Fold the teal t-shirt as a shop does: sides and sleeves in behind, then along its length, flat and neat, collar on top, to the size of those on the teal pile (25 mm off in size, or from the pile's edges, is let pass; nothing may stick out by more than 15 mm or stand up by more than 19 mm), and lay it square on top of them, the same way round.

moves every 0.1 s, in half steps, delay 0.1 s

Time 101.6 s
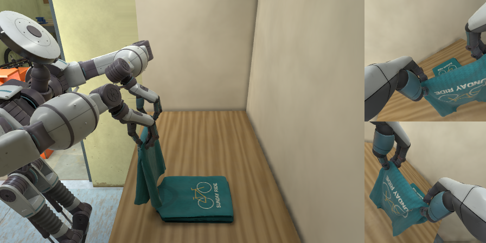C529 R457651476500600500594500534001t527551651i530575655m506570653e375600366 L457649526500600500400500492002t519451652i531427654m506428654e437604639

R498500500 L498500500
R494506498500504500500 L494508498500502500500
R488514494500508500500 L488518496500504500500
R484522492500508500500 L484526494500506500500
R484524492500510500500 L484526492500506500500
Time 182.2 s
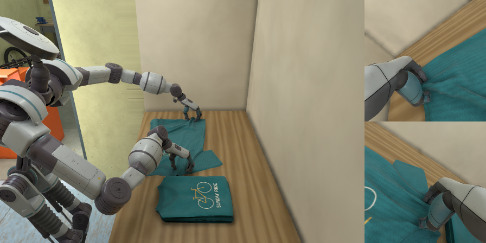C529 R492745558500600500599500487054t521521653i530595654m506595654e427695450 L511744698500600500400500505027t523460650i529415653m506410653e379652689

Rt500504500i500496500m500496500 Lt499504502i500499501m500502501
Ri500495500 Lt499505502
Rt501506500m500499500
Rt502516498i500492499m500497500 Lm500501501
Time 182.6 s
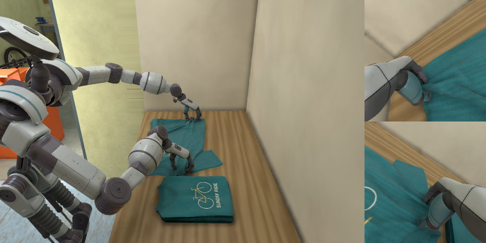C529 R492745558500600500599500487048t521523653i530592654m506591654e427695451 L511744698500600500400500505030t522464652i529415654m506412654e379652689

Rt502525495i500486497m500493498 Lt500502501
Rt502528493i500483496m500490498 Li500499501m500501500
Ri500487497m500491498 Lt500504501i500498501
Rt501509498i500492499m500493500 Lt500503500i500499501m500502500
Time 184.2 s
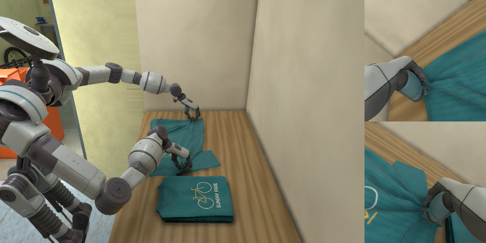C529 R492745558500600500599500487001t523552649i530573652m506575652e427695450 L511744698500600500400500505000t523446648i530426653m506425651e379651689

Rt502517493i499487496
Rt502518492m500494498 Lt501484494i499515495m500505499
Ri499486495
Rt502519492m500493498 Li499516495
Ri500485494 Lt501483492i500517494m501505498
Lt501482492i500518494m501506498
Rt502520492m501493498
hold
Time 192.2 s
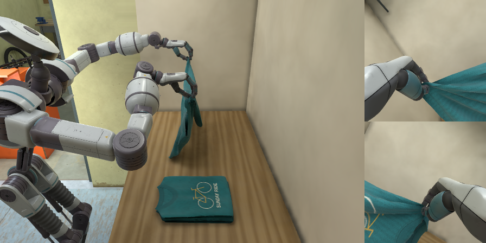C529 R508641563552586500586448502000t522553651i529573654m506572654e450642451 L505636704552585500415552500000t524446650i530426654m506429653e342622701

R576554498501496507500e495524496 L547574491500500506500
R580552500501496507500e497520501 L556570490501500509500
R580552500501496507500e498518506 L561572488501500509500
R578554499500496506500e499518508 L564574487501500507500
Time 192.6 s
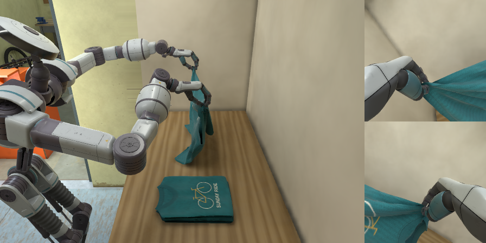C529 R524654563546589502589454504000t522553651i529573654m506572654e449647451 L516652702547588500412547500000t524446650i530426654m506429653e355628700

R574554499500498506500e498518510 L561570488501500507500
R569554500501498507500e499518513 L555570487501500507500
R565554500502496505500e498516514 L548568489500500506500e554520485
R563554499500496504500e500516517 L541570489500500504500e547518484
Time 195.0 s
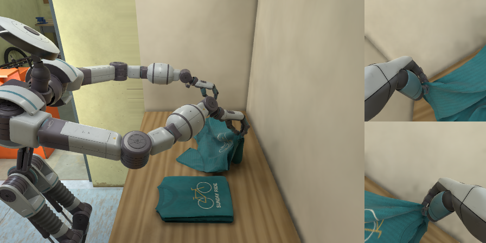C529 R568692563531595503595469510000t523553651i529573654m506572654e450655471 L545702692534594500406534500000t524446650i530426654m506429653e390647685

hold
hold
hold
hold
hold
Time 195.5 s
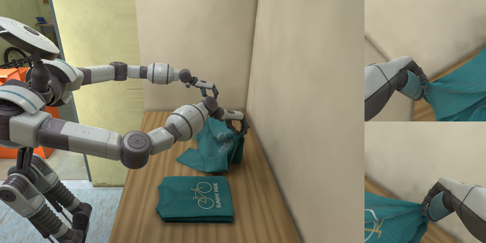C529 R568692563531595503595469510000t523553651i529573654m506572654e450655471 L545702692534594500406534500000t524446650i530426654m506429653e390647685

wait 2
Lt501484493i500516494m500504498
L500498500t499499499i500507497m500499500
Lt498512503i500498500m500494502
Lt498516503i499496500m500493501
Lt498516503i500494501m500494501
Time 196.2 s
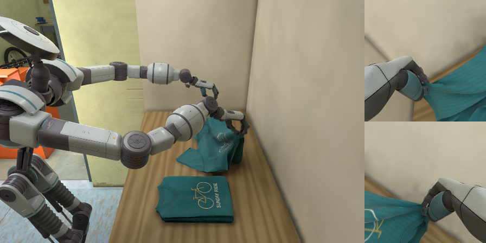C529 R568692563531595503595469510000t523553651i529573654m506572654e450655471 L545702692534594500406534500009t522455652i530426654m506425654e390647685

Lt499508502i500496501
Lt500502500
hold
Lt500502499i500497500m500497500
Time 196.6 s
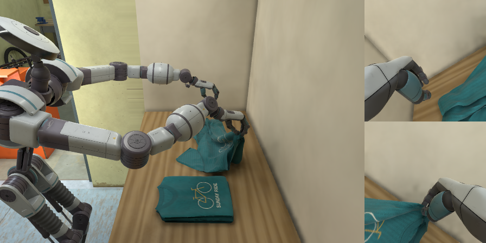C529 R568692563531595503595469510000t523553651i529573654m506572654e450655471 L545702692534594500406534500020t521462653i530422655m506422654e390647685

L500498500t500501500i500500499m500500501
Lt500504500i500497500m500497500
L500498500t500505500i500495500m500495500
L500498500
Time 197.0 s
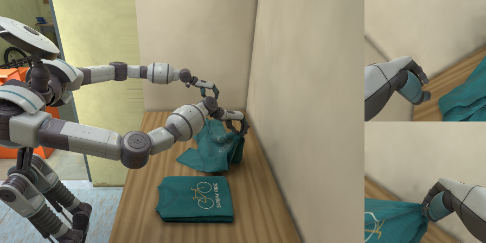C529 R568692563531595503595469510000t523553651i529573654m506572654e450655471 L545701692534594500406534500026t521466653i530419655m506419654e390647685

hold
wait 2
Lt500504500i500497500m500497500
L500498500t500501500i500499500m500499500
L493486497499500502500t500504500i500496500m500497500
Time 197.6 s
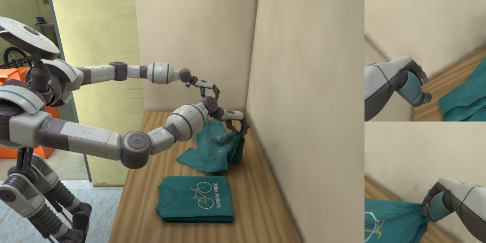C529 R568692563531595503595469510000t523553651i529573654m506572654e450655471 L545701692534594500406534500036t521470653i530414655m506413654e390647685

L483468495500500504500t500501500i500499500m500499500
L474456494500500506500t500504500i500496500m500496500
L473454491500500506500t500501500i500499500m500499500
L473466487499502508500t500504500i500496500m500496500e482474512
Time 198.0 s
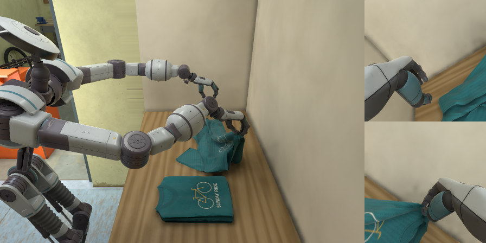C529 R568692563531595503595469510000t523553651i529573654m506572654e450655471 L540693691531595500405531499042t521473653i530411655m506411654e385643688

L474482483501502509500t500501500i500499500m500499500
L477494478501504507500t500504500i500496500m500496500
L476502469500506506500t500501500i499500500m500499500
L473504459500506506500t500504500i500497500m500496500
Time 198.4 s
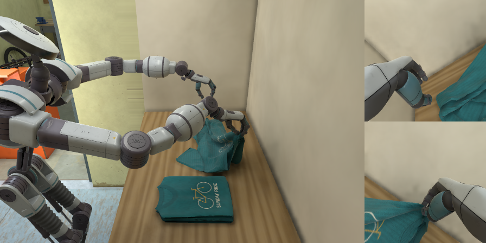C529 R568692563531595503595469510000t523553651i529573654m506572654e449655471 L535691686525597500403525502047t521475653i530408655m506408655e382640690

L471504449500506506500t501501500i500499500m500499500
L468506440500508506500t501504500i500496500m500497500
L468506429499508508500t500501500i500499500m500501500
L469508421499508508500t500504500i500497500m500497500
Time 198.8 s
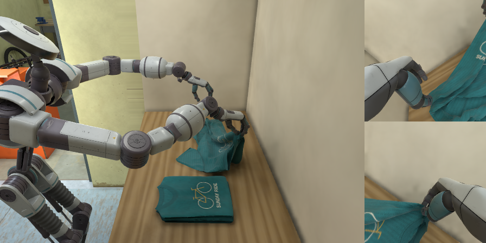C529 R568692563531595503595469510000t523553651i529573654m506572654e449655471 L528692673521598499402521507052t521478653i530405655m506405655e378639692

L470510415501508509500t500501500i501500500m500499500
L470514408501508509500t500504500i500496500m500496500e502496501
L472514405499508508500t500501500i500499500m500499500e507496499
L474514403499508508500t500504500i500496500m500497500e513502494
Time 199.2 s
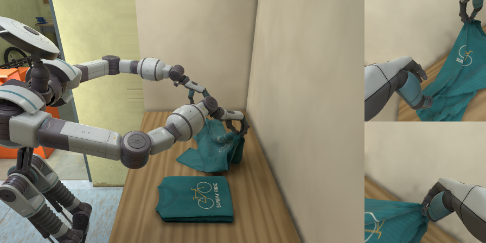C529 R568693563531595503595469510000t523553651i529573654m506572654e450655471 L521695653515599499402515513058t521481653i530403655m506403655e378639692

L478514400499510508500t500501500i499500500m500499500
L479518401501510509500t500504500i500497500m500496500
L484520405501510509500t500500501i499500500m500499500
L489520409500510506500t500504500i500496500m500497500
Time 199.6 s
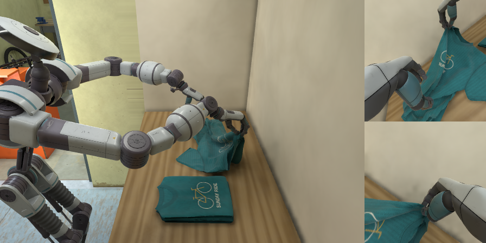C529 R568692563531595503595469510000t523553651i529573654m506572654e449655471 L516699632509600498402509520063t521484653i530401655m506400655e383641690

L490522408500510504500t501500500i500499500m500500499e533510483
L488526407500512504500t500504500i501496500m500497500
L489528405500512504500t500501500i501500500m500499500
L490532406500512504500t500504500i500496500m500496500
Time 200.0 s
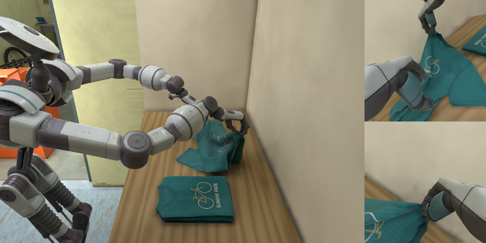C529 R568692563531595503595469510000t523553651i529573654m506572654e450655471 L513704611506600498404506528067t521486653i530398655m506398654e391645685

L491534406501512503500t500501500i500499500m500499500
L491538410501512503500t500504500i500496500m500496500e540522471
L491540415501512503500t500501500i500499500m501500500e541520469
L492540423501510503500t500504500i500497500m500496500e536522469
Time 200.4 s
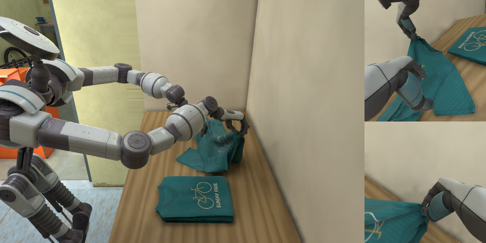C529 R568692563531595503595469510000t523553651i529573654m506572654e450655471 L511713592503600499407503537073t521489653i530395655m506395654e400650678

L493540432501510503500t500501500i500499500m500499500
L493544441500510504500t500504500i500496500m500496500
L494544450500510504500t500501500i500499500m500499500
L497542460499510502500t500504500i500496500m500496500
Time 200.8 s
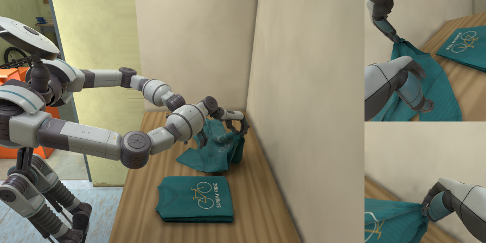C529 R568692563531595503595469510000t523553651i529573654m506572654e450655471 L510722578500600500410500544078t521491653i530393655m506393654e406655672

L499542470500508500500
L499546476500506500500
L499548480500504500500e510518485
L502550486500502500500e509516484
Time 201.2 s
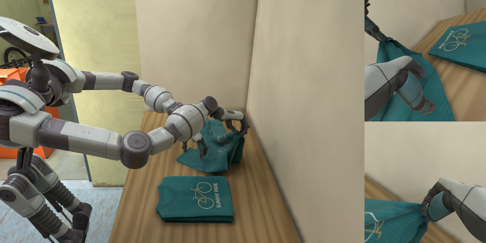C529 R568692563531595503595469510000t523553651i529573654m506572654e450655471 L510732573500600500412500548083t521494653i530390655m506390654e409660668

L503550486500502500500
L504548491500502500500
L503548493500504500500
L504530495
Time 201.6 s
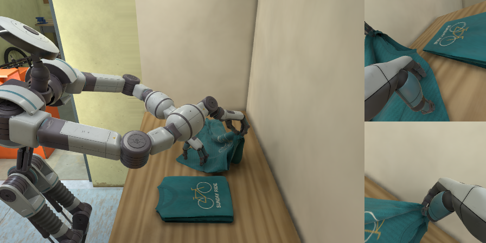C529 R568692563531595503595469510000t523553651i529573654m506572654e449655471 L511743570499600500413499550083t521494653i530390655m506390654e410665664

R500498500 L501512498
hold
hold
Lm500499501
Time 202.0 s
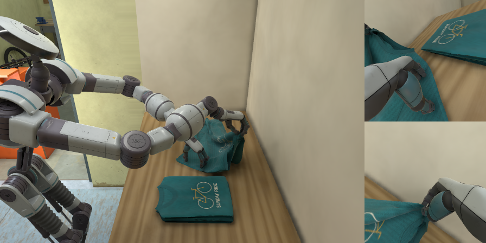C529 R568692563531595503595469510000t523553651i529573654m506572654e449655471 L511744570500600500413500550083t521494653i530390655m506390654e410665664

hold
Li500499500
hold
Lm500498500
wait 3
R498502499 Lt500498500i500502500m500502500
R496504500 Lt501495500
R496506500 Lt501484500i500510500m500505500
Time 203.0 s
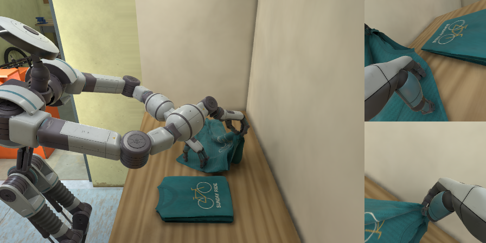C529 R568692563531595503595469510000t523553651i529573654m506572654e449655471 L511744570500600500413500550083t521494653i530390655m506390654e410665664

R496506500 Lt502472498i500517499m500510499
R494506500 Lt502469496i499521499m500513499
R494506500 Lt501473495i500520498m500515499
R496506500 Lt501483496i500515498m500514499
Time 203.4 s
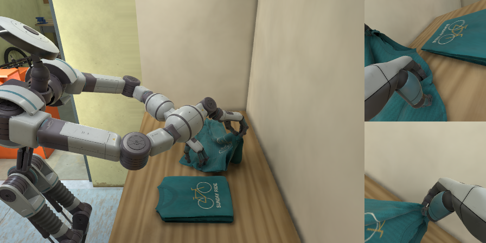C529 R566694563531595503595469510000t523553651i529573654m506572654e449656470 L511744570500600500413500550040t523465651i530408654m506401653e410665664

R496506500 Lt500494498
R494504500 Lt499504502i500501500m500504500
R494504500 Lt498514504i500495501m500499501
R494506500 Lt498520504i500490502m500496502
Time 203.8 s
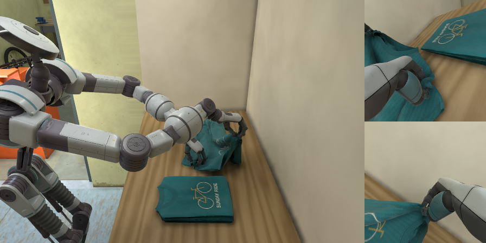C529 R565695563531595503594469510000t523553651i529573654m506572654e449657469 L511744570500600500413500550021t523457650i530418653m506412653e410665664

R494506500 Lt499513503i500493502m500499502
R496506500e501498496
R496506500e502496494 Lt500499501
R496506500 Li500503500m500504500
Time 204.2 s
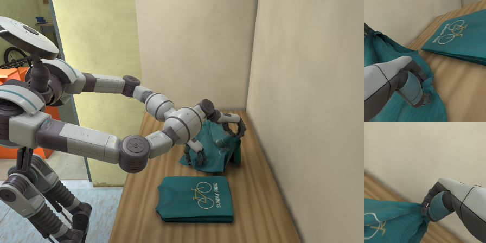C529 R564696563531595503594469510000t523553651i529573654m506572654e449658468 L511744570500600500413500550041t521472653i530411655m506411655e410665664

R496506500 Lt501491498i500505499m500503499
Lt501483496i500510498m500505498
Lt501482496i500510498m500505499
Lt501485496i500509498m500505499
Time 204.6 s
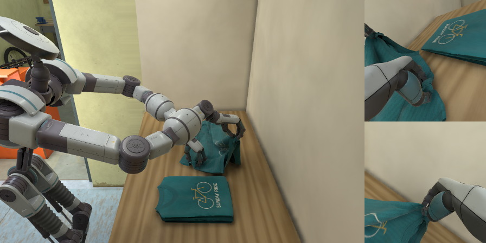C529 R563697563531595503594469510000t523553651i529573654m506572654e448658468 L511744570500600500413500550024t522461651i530418653m506415653e410666664

Lt502484495i500511497m501507498
R498500499 Lt501485495i500511497m501507498
Lt501487495i500510497m500507498
R500500500 Lt501490497i500508498m500505500
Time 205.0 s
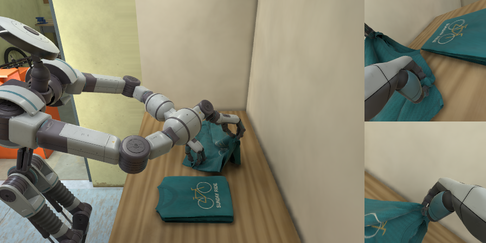C529 R563697563531595503595469510000t523553651i529573654m506572654e448658467 L511744570500600500413500550003t523448648i530426652m506422652e410666664

Lt501489496i499510497m500505499
Lt501487495i499511497m500505499
Lt501485494i499513496m500506498
Lm500505499
Lt501484494i500514495m500505499
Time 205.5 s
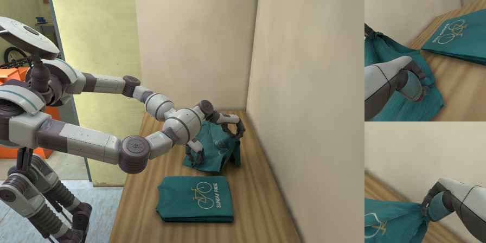C529 R563697563531595503595469510000t523553651i529573654m506572654e448658467 L511744570500600500413500550000t523447649i529426653m506427652e410666664

Li500515495
Lt502483493m500505498
Li500516495m501506498
Lt502482493
hold
Li500516494
Lt501481492i500517494m500506498
R500498500 L499498502
R499488497500498500500 L494484504499498497500
R497478497501494498500 L489466506497496497500t501480492m500506498
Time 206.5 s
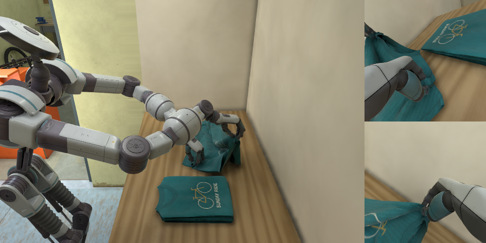C529 R563696563531595503594469511000t523553651i529573654m506572654e448658467 L510743570500600500413500550000t523448650i530426654m506428653e409665665

R497470497501490498500 L486454507498494495500
R495466496501490498500 L484446507498494495500i500518493m500506497e484478524
R496462494501490498500 L483444510498494495500t502479491m500507497e483474526
R498462495501488498500t502522490 L483438510498494495500i499519493
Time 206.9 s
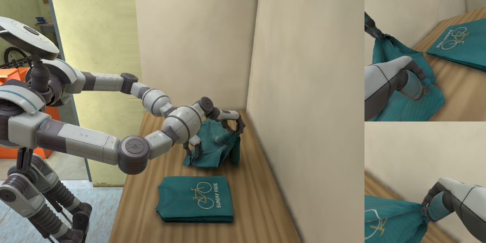C529 R562689562532595506593467518000t523553651i529573654m506572654e449655463 L507731572505600498411505546000t524447650i531426654m506428653e405661670

R497458497501488498500 L480434511496492494500
R494454498501488496500 L480428511496492494500
R494450498502488494500e502478475 L480424513497492492500
R494450498502490494500e501478477 L481420514497492490500t502479491
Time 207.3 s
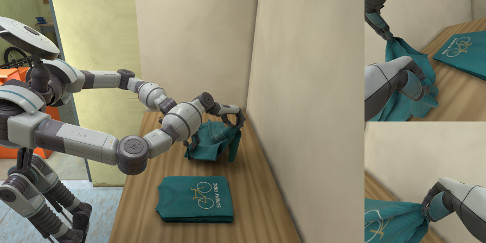C529 R562679562534593510590464526000t523553651i529573654m506572654e449651458 L503716575510599496409511540000t523447650i529426654m506429653e400656676

R494450498502492494500e501480481 L480418513496494490500
R494450498503492493500e499484480 L479418515496494490500
R496446499505490493500e500482478 L479416515497492490500
R494446500504490495500 L480414513497492490500m501507497
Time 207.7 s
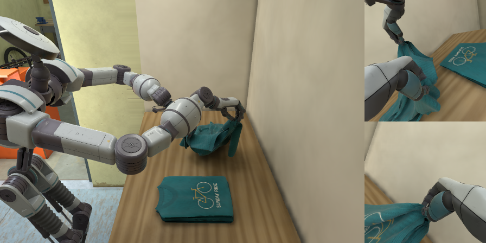C529 R561668562538591514586459531000t523553651i529573654m506572654e449647453 L499697578519598494408520534000t523447650i529426654m506429653e393650682

R495448496502492494500 L481416516496492490500
R496446499503492493500 L481416516496494490500e474466522
R496448500503490493500 L481418516497494490500e477466519
R494452498502490494500 L483420515497492490500e479472515
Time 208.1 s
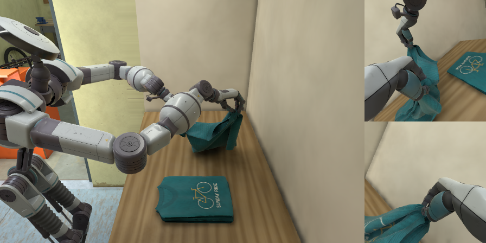C529 R560656562541589518582455536000t523553651i529573654m506572654e449644450 L495679581527596492409528529000t523447650i529426654m507429653e388643687

R494452498504492495500 L484424513497492490500e482474512
R496454499504492495500 L486428514497494490500
R496460499502492494500 L487432512497496492500
R496456499502494494500 L488434513497494492500
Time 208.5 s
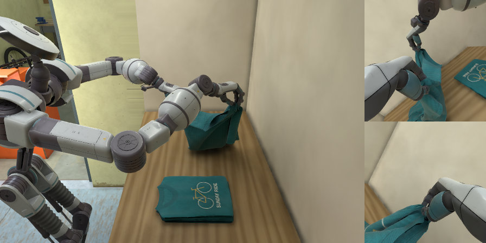C529 R559646562544587523577451540000t523553651i529573654m506572654e449640447 L492663584535593491410536524000t523447650i529426654m507429653e383638690

R496464500501494496500 L489442511497494492500
R496470500501494496500 L491448511499496493500
R498470499501496496500e499484491 L492452510499496493500i500520492
R498476499503496497500e499484491 L493462506500496496500
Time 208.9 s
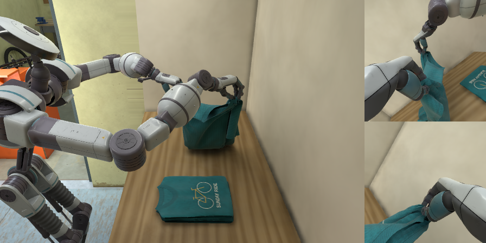C529 R558639562545585525574448542000t523553651i529573654m506572654e449637446 L490651587540591491411541520000t523447650i529426654m507429653e381635691

R498486499e500494496 L497480503499498497500
hold
hold
hold
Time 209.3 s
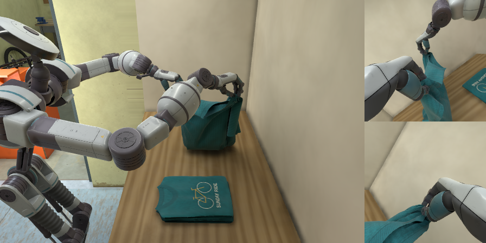C529 R558637562545585527574447542000t523553651i529573654m506572654e449636445 L489648587541591491411542519000t523447650i529426654m507429653e380635692

hold
hold
hold
B500500506
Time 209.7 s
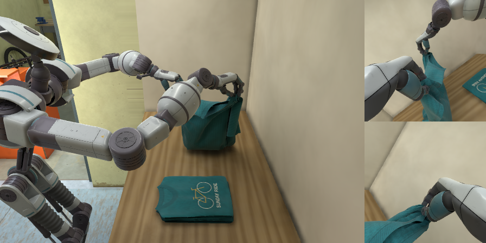C529 R558637562545585527574447542000t523553651i529573654m506572654e449636445 L489648587541591491411542519000t523447650i529426654m507429653e380635692

B500500519
B500500535
R498498506498500499500 B500500550
R497498505 B500500560
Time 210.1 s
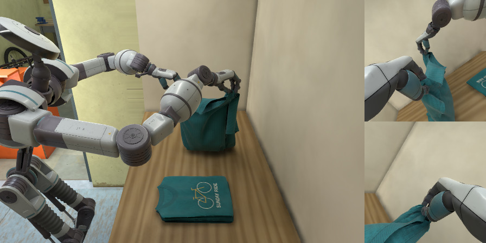C529 R554637584543585531569447549000t523553651i529573654m506572654e457636458 L483648602542591495410542510000t523447650i529426654m507429653e364635696

B500500567
B500500570
B500500569
B500500563
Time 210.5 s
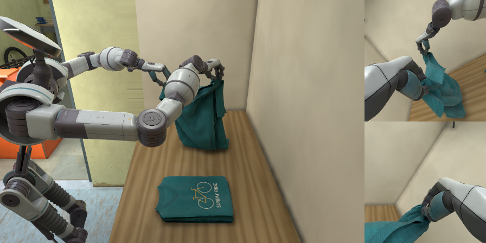C529 R537637632535585539557447563000t523553651i529573654m506572654e468636488 L464648635542591504410542491000t522447650i529426654m507428653e328635702

B500500554
B500500542
B500500528
B500500512
